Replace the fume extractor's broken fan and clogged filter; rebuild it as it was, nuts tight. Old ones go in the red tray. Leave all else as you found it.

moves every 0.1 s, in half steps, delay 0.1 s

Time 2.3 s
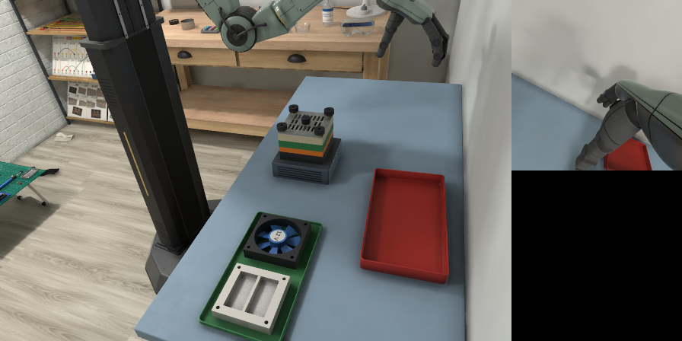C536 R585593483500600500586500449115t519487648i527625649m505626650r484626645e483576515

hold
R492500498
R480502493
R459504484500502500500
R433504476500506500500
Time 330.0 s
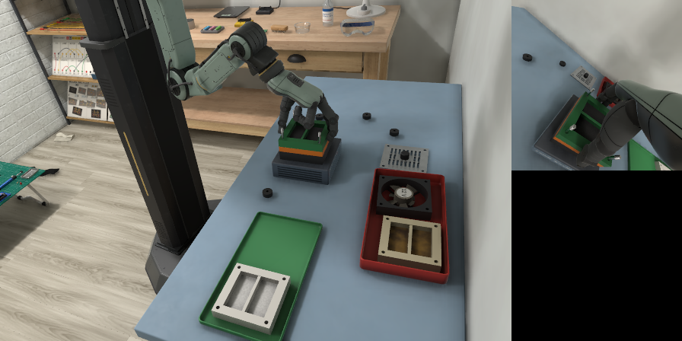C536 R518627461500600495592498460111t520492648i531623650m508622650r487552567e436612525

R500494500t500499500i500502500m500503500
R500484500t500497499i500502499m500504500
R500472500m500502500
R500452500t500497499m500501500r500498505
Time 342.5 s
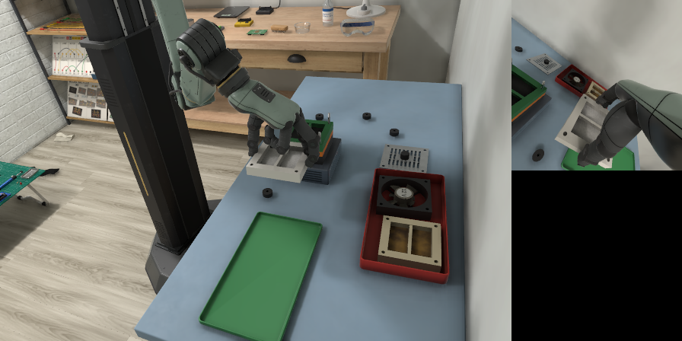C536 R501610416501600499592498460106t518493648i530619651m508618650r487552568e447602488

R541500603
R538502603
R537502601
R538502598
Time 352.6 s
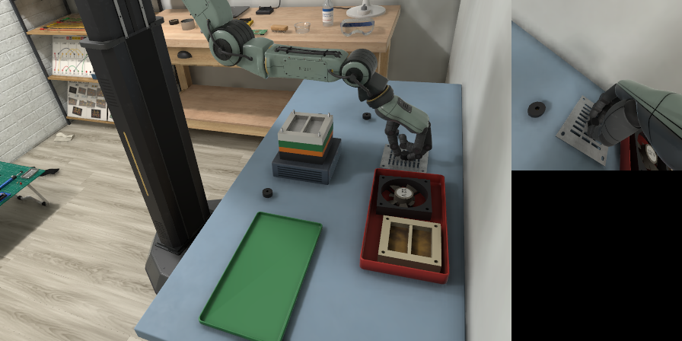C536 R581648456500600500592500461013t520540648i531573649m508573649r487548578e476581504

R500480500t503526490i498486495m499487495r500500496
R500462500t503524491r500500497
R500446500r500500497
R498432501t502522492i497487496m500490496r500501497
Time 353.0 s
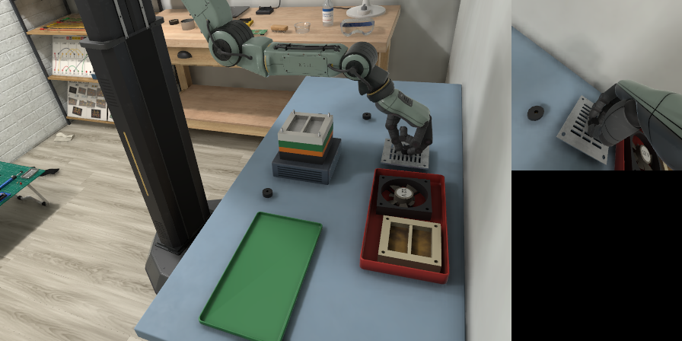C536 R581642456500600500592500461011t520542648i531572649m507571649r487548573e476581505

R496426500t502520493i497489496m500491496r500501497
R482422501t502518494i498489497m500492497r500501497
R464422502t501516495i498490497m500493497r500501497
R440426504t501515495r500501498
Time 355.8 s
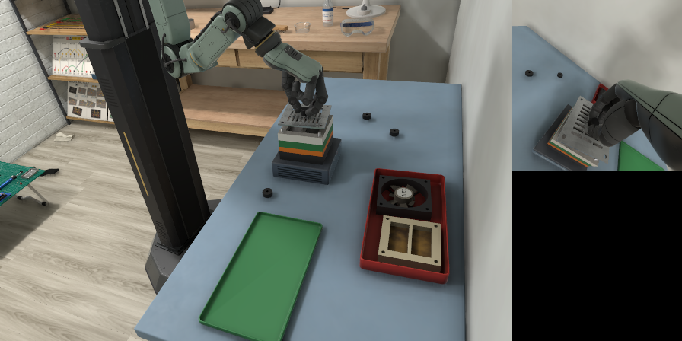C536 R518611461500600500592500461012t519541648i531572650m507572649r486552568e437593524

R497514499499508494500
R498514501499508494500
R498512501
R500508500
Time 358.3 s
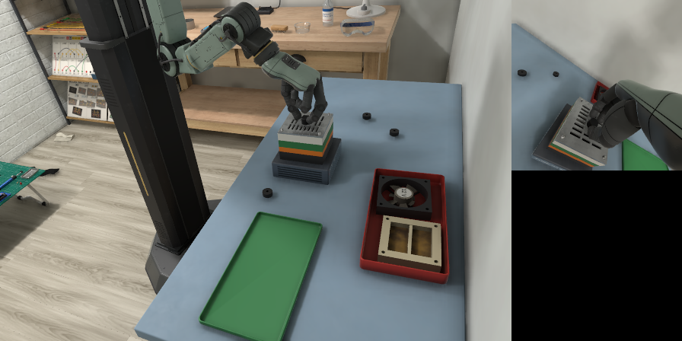C536 R517615461504600499589496455019t519537648i531576650m507575649r486552568e433593528

R508470507t500498501i500500499m501501501r500497508
R521478520500496500500t500498500i500501500m501501501r500499506
R537488536501494502500t500497500i500503500m501503500
R558496557499490503500r500500502
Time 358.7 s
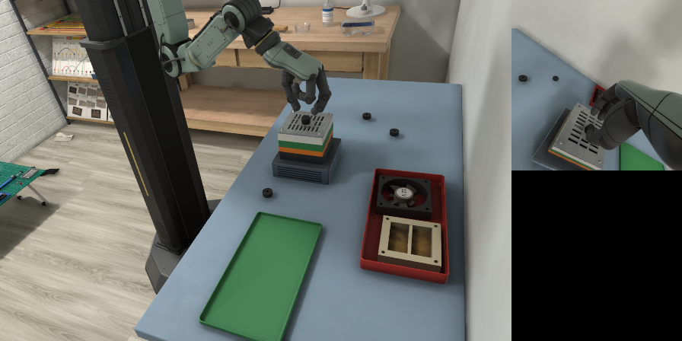C536 R520610463504600499590496456031t519531649i531581650m508581650r487548577e435593527

R573502571499488503500m500502500
R582512580501486502500
R583526581503486501500
R584548583502486499500
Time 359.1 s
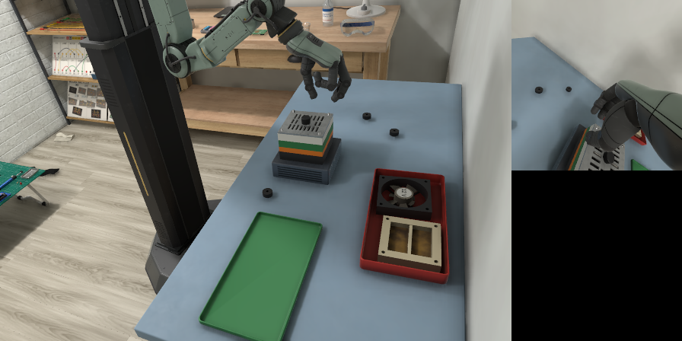C536 R535610477502600499593498464037t519528649i531585650m508585650r487548579e439593525

R584566583502486499500
R584582583500486500500
R583588581500486500500
R575582575502486499500
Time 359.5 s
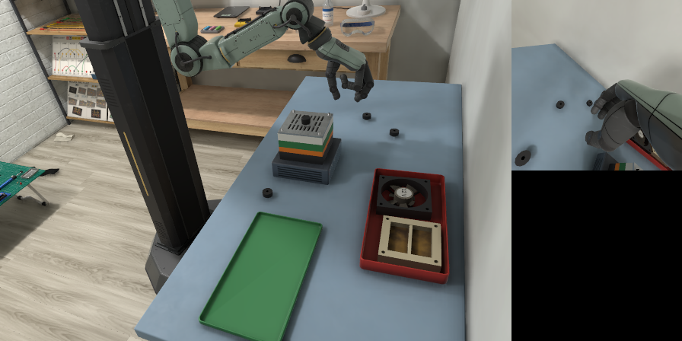C536 R553624496500600499597500474038t519528649i531585650m508585650r487548579e445593525

R564570563502488499500
R544550544
R527530526501496497500
R511514512
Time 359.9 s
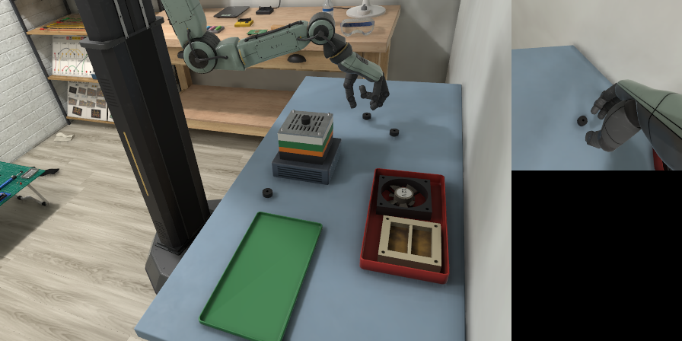C536 R567639510499600500598501482038t519528649i531585650m508585650r487548579e453591525

hold
hold
hold
hold
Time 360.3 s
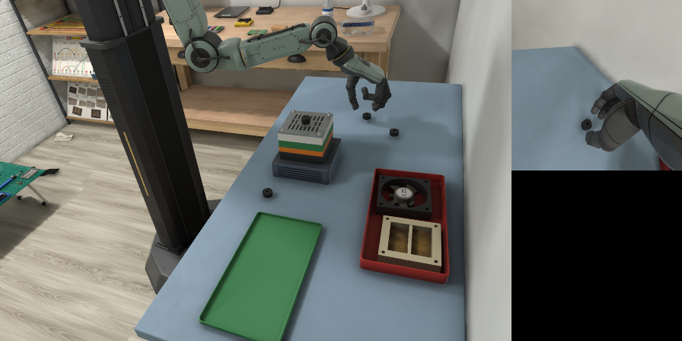C536 R568641511500600500599500483038t519528649i531585650m508585650r487548579e453591525

hold
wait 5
R506518503
R510536506502500499500
R506538503
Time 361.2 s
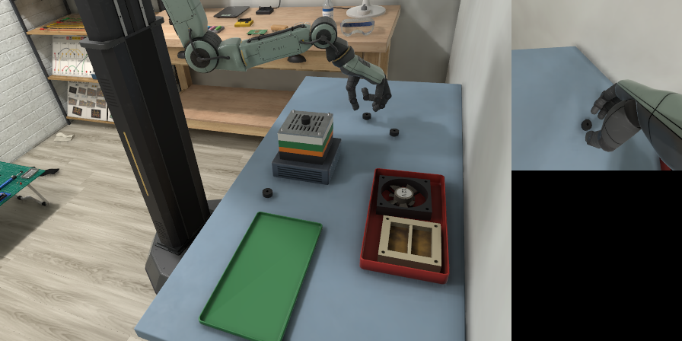C536 R569642511500600500599500483038t519528649i531585650m508585650r487548579e454591525

R501530502
R500520500
R499510498t501503500i500498500m500498500
R500504500t501506500i500495500m500494500
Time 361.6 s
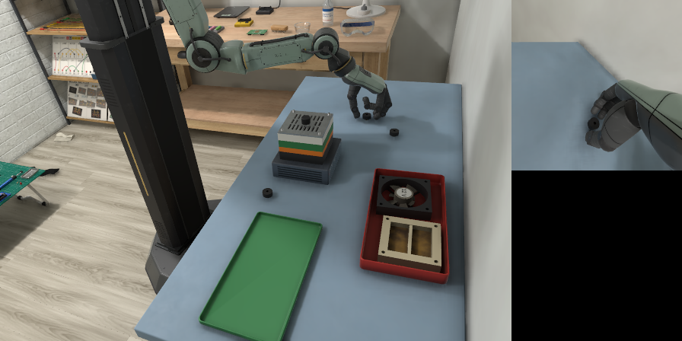C536 R570649512500600501599500483038t519528649i531585650m508585650r487548579e454591525

Rt500509500i500492500m500491500
Rt500505500i500495500m500494500
Rt500504500i500495500m500494500
Rt500499500i500499500m500499500
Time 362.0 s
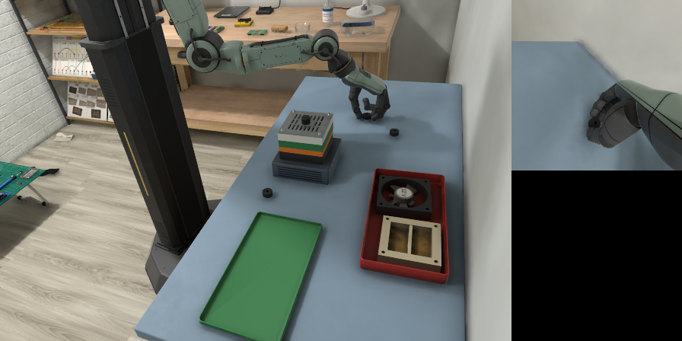C536 R570649512500600501599500483022t519535649i531577650m508576650r487548579e454591525

Rt501514496i499493498m499493497r500500499
Rt502524492i498489497m499489495r500500496
Rt501516495i499493498m500492497
Rt501513496i499493498m500492497r500500496
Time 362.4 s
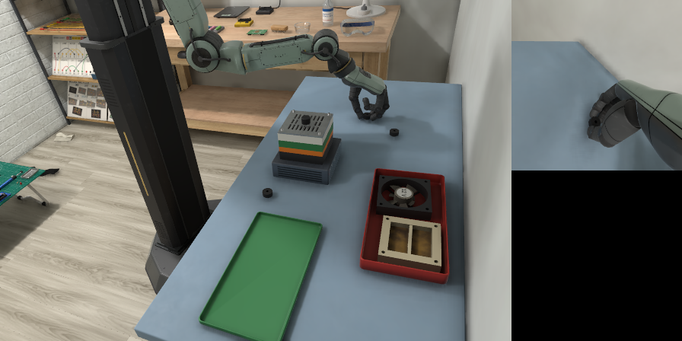C536 R570649512500600501599500483015t520540648i531574649m508574649r487548578e454591525

R499498498t501514496i499491498m500491497r500500497
R499490498i498491497r500500497
R499478498500498500500t501514496i498492497m500493497r500501497
R492458491500494500500t501512497i499494498m500495498r500501497
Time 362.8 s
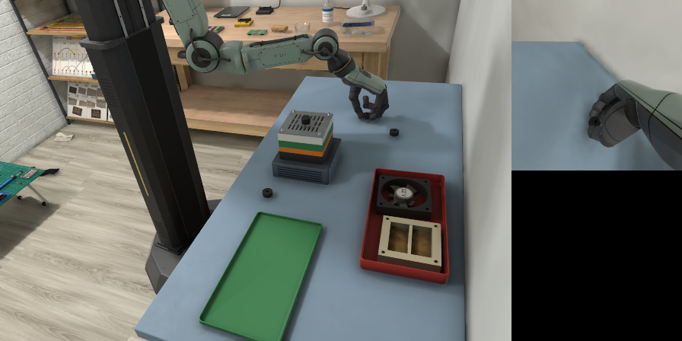C536 R570649512500600501599500483014t520539648i531574650m508573650r487548573e454591525

R483438478500488500500t501510497i499495498m500496498r500501497
R466422457500478500500r500501497
R453414437500468500500t501511497i499494498
R440412424501460502500t502513496i499493498m500495498r500502498
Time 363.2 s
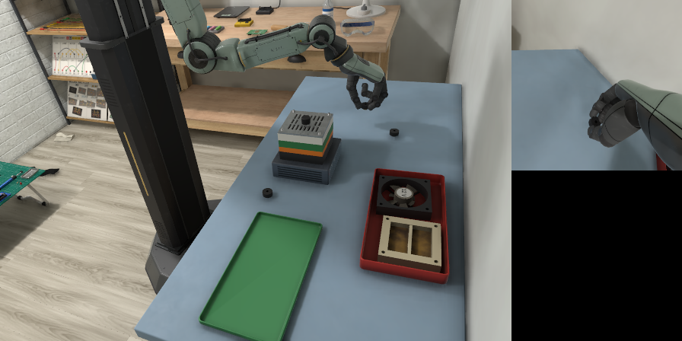C536 R566636507501600500600499493015t519539648i531574649m508572649r487550569e452592524

R432414414499456503500t502515496i499492498m500494498
R429418409499452503500i498491498m499493498
R430426406501450502500
R430444406502452503500t502513496i498491497
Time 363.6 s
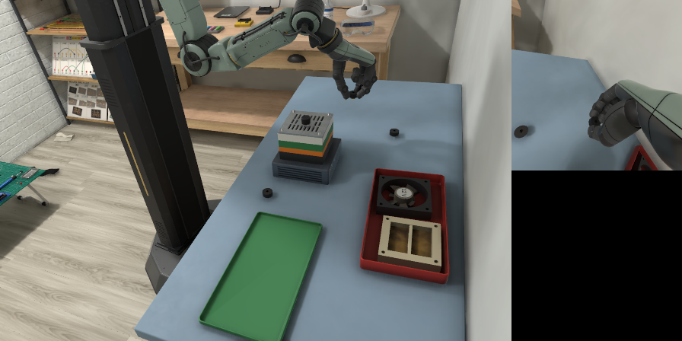C536 R552617489501600500597499525014t519540648i531574650m508572649r487552567e453591517

R430464411500454504500t501511497i499494498m500496498
R442484427499462503500t501509497i499495498m501497498
R459498445499472503500t501507498m501497499
R477506467500482504500
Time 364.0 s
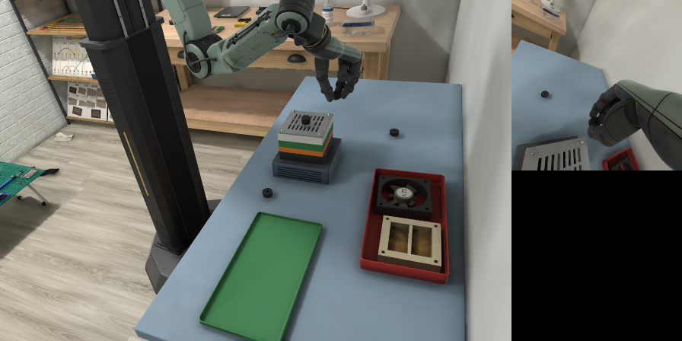C536 R537609470501600500583499555015t519539648i531574650m508573650r487552567e458587504

R489506485t501510497i499494498m500495498
hold
Rt501508498i499496499m500496498
R500500500t501509498i499495499
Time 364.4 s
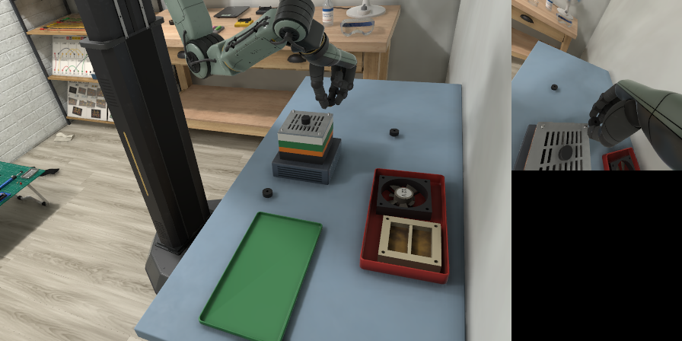C536 R534610466500600500579500562015t519539648i531574649m508573650r487552567e459586500

hold
hold
hold
hold
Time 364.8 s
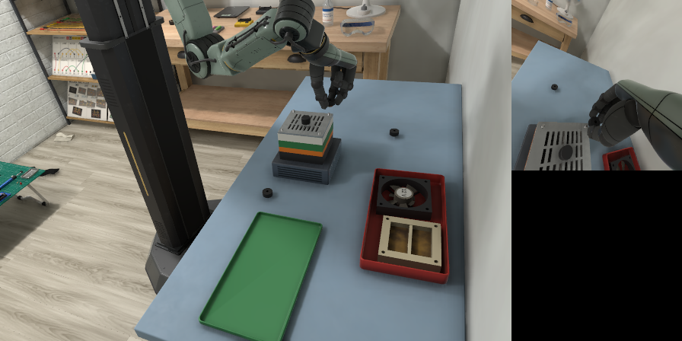C536 R534610466499600500579500561016t520539648i531574650m508573650r487552567e459586500

Rt501508498m500496499
Rt501507498
Ri499496498m500497499
Ri499496499
Rt500507498
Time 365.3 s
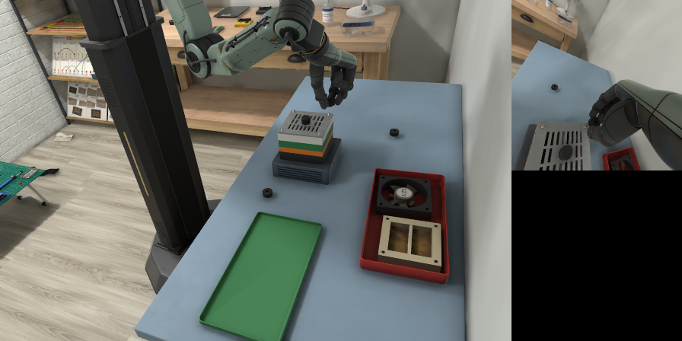C536 R534610466499600500579500561016t520538648i531574649m508573650r487552567e459586500

Rt500508498i499495499m500496499
hold
hold
R498502501500498500500t501507498
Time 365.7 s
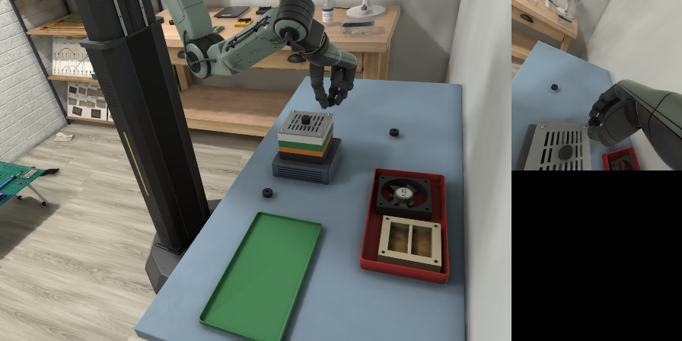C536 R534610466499600500579500561016t519538648i531574650m508573650r487552567e459586500

R497506502i499496499m500497499
R498518504499500498500t501506499
R498528504
R497524502
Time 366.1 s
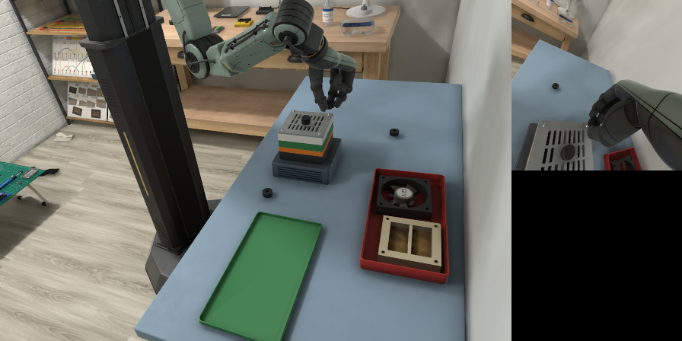C536 R534613466500600500579500562016t520538648i531574650m508573650r487552567e458586501

R498516501t500506499m500498499
R500510500t500505499i499497499r500500501
R500506500500502500500t500504499r500499502
R500504500500522500500t500503499i499498499m500499499r500499503
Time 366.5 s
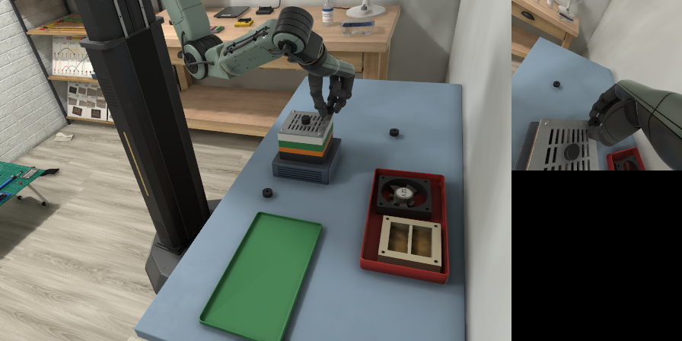C536 R533616467500600500579500562016t519538649i531574650m508573650r487552568e457587503

R500502500500546500500
R498502501500566500500t501505498m500498499r500499502
R498504501500580500500t501509498i499496499m500496499
R498502501500582500500t502513496i499493498m500494498r500500499
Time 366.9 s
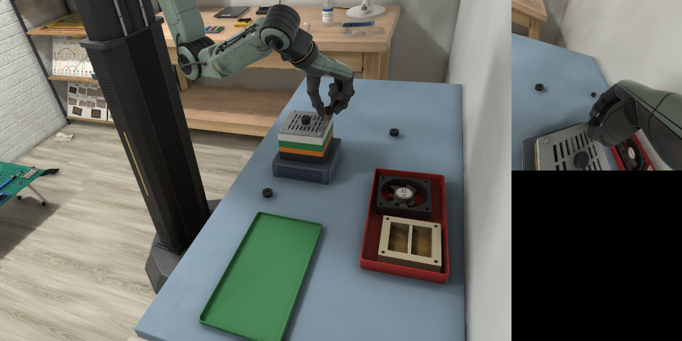C536 R533616467500600500596500528016t519538648i531574649m508574649r487550571e451590509

R498502501498578501500t502517495i499491497m500492497r500501498
R500502500497574499500t502516495r500501498
R501502502497572499500t502515496r500501498
R501502502500568500500t502514496i498493498m500493498
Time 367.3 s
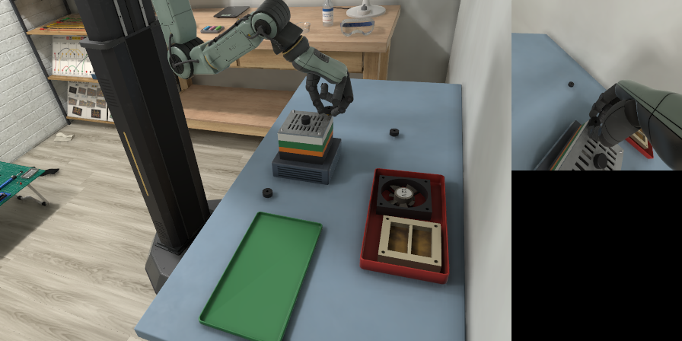C536 R533616467500600500595500470015t519539648i531573649m508573649r487551569e443593520

R500502500500566500500
R500502500498566501500t502513496m500494498
R501502502498568501500
R501502502498568501500t502512497i498494498m500495498
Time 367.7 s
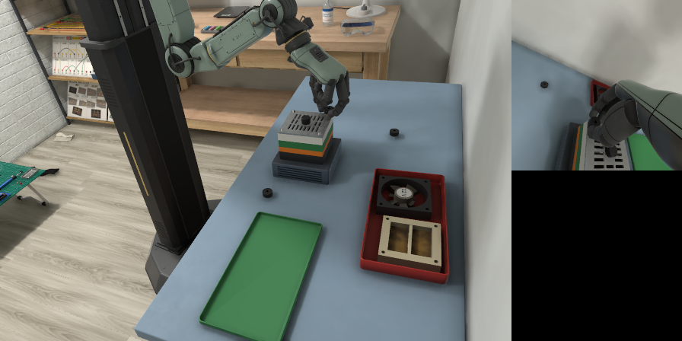C536 R533616467500600500568500427015t519539648i531573649m508573650r487552568e440593524

R500502500500570500500t502511497
R501502502500572500500
R501502502501574502500t501511497
R503502501501568502500
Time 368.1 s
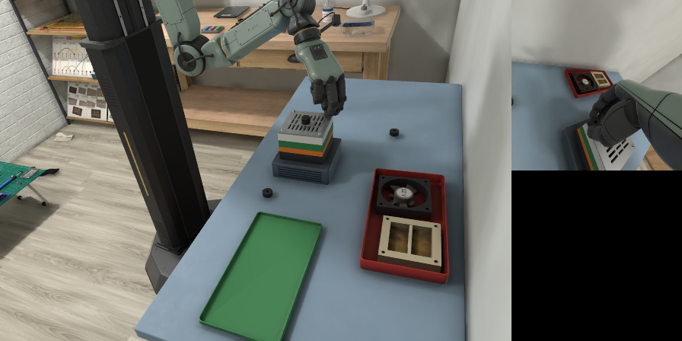C536 R533616467501600500521499402015t520539648i531573649m508573650r487552568e446592523

R503502501501556502500
R500500500499534503500t502512497
hold
Rt502511497
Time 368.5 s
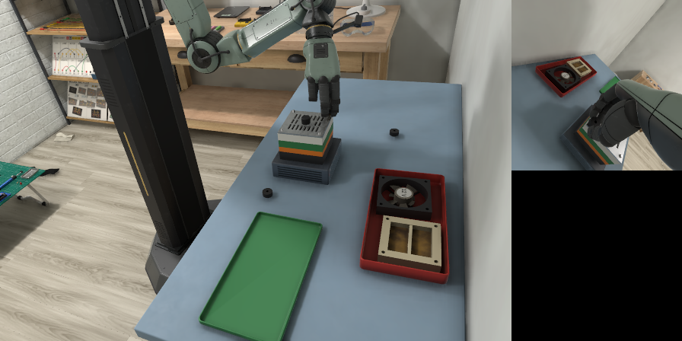C536 R534616467500600499486499401015t519538648i531573649m508573650r487552568e456591521

Rt501508498i499496499m500497499
R500502500t501507498
R500500500502486499500t500503500i500498500m500499500
R500498500502466499500t499500500i500500499m500500499
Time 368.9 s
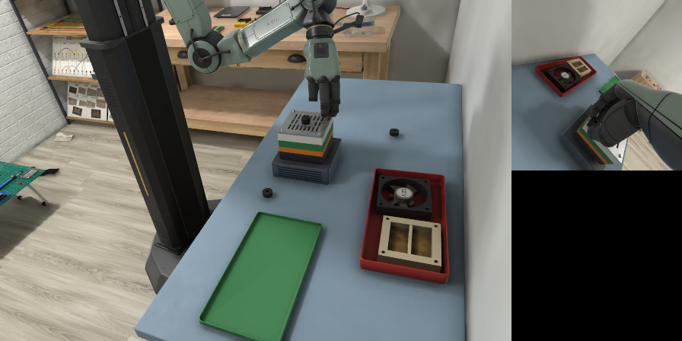C536 R534616467500600499488499401016t519538648i531574649m508573650r487552568e457590521

R500498500500444500500t500499500i500501500m500501500
R500500500500430500500
R500498500499426498500t500499500i500501500m500501500
R500498500499428498500t500498500i500502500m500503500
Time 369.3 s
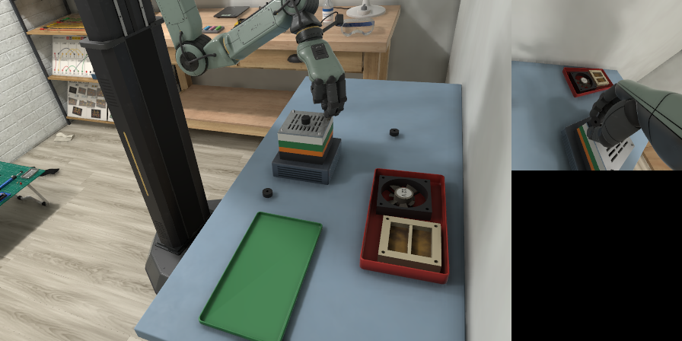C536 R533616467499600500532500405019t520536649i531575650m508574650r487552568e448592523

R500500500499430498500t500496500i500505500m500505500
R500500500502432499500t500499500i500502501m500502500r500499503
R499500498502436499500t500505500i500496500r500497512
R499500498499436498500i500495500
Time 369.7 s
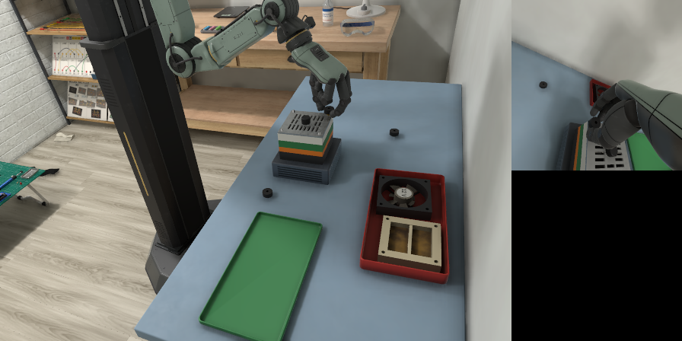C536 R534616467499600500576500434025t519534649i531579650m508578650r487551570e441593524

R497502499500440500500t500507498i499497499m500497499r500499507
R499500498502450499500t501519494i498493498m500491497r500500499
R501500497502476499500t503529488i498487495m499486494r500500496
R501500497500512500500
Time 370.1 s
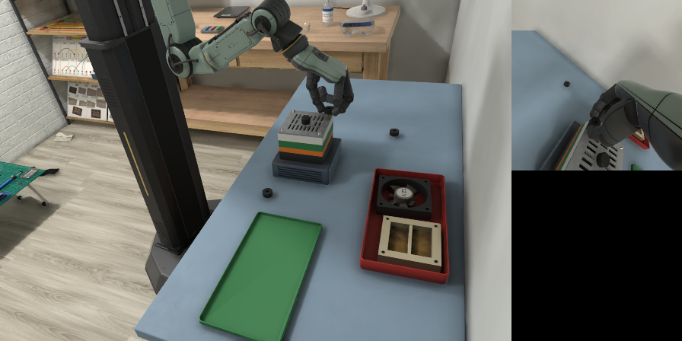C536 R533616467500600500595500470016t521539648i530574649m508575649r487549578e441593522

R502500499500542500500t502528489i498487496m499487495r500500497
R502498499500558500500t501527490i498488496m500489496r500500497
R502500499500564500500t501525490r500500497
R502500499500566500500t501523492i498489496m500490496r500501497
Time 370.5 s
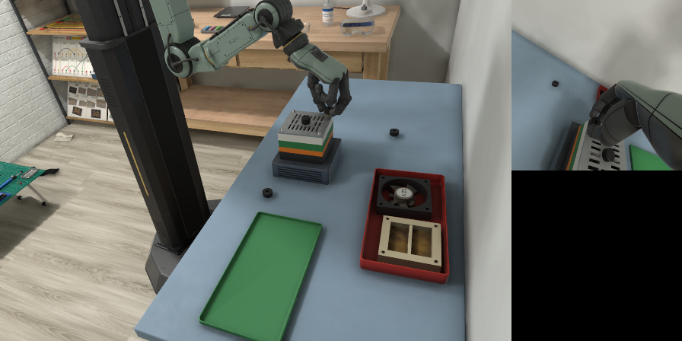C536 R533616467500600500581500441014t520540648i531573649m507574649r487549573e440593524

R501500497500568500500t501519493i498492497m500492497r500501497
R501500497499570503500t501518494r500501497
R501500497499572503500t501517495i499493498m500493498r500501497
R501500497501576502500t501516495
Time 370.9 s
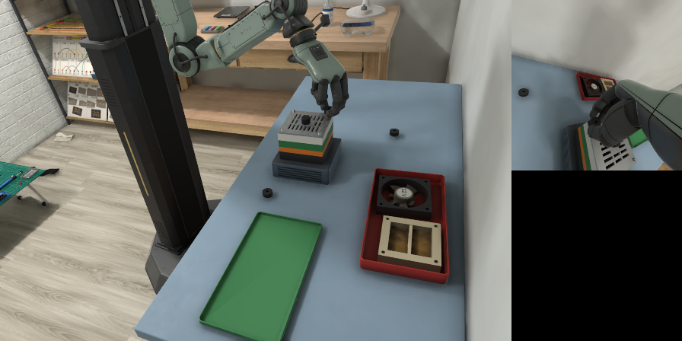C536 R534616467500600500541500409015t520540648i530573649m508574649r487550570e443593524

R499500498500574500500t500511497i499496499m500496499
R499500498499562503500t500503499i499499499m500499499r500500501
R499500498499538503500t500500499i500501500m500501500
R499500498501498502500i500501500r500499501
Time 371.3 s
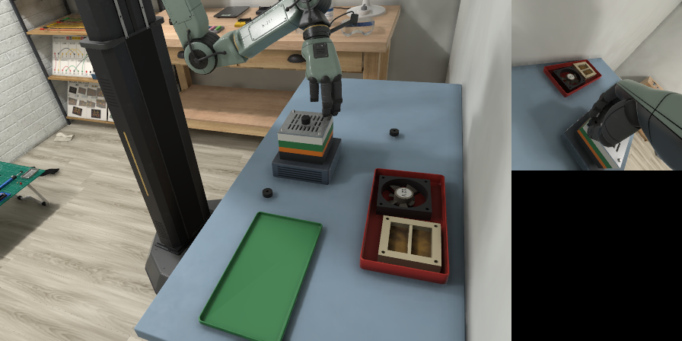C536 R534616467501600500493500400017t520538648i530573649m508575649r487550569e454591522

R498500501501460502500t501501500i500502500m500501500
R497500499500436500500t501500500m500502500
R497500499500426500500t500498500i500504500m500504500
R498500501500426500500t499497500i500503500
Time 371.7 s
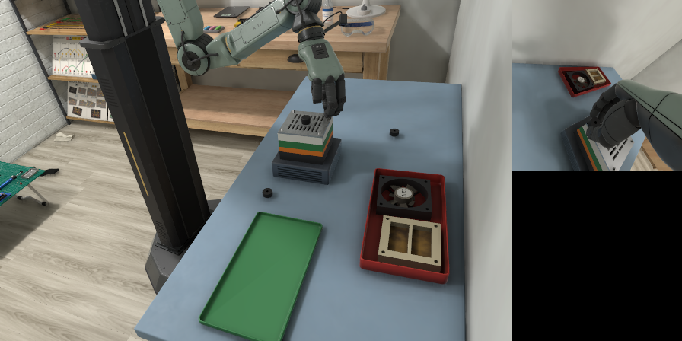C536 R534616467500600500525500403021t521536648i530575649m508577649r487550569e449592523

R498500501499430498500m500501500
R499500498501432497500t499498500r500500503
R499500498502432499500i500501500m501500500r500499506
R497500499500432500500m500501500r500499507
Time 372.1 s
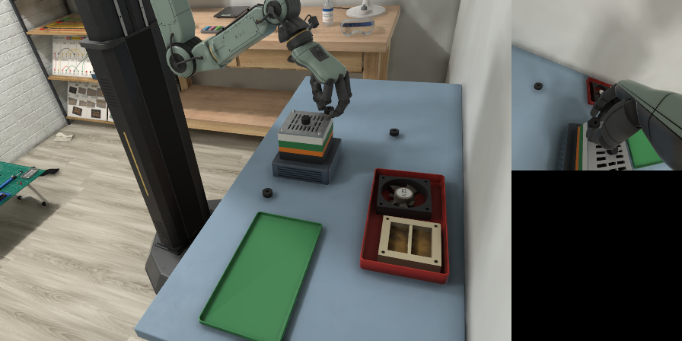C536 R533616467500600500571500429026t520534648i530578649m508579649r487549571e441593524

R500500500501432497500t500499501i500502501r500499506
R500500500501434497500r500500504
R499500498500432500500t500499500
R499500498500428500500r500500501
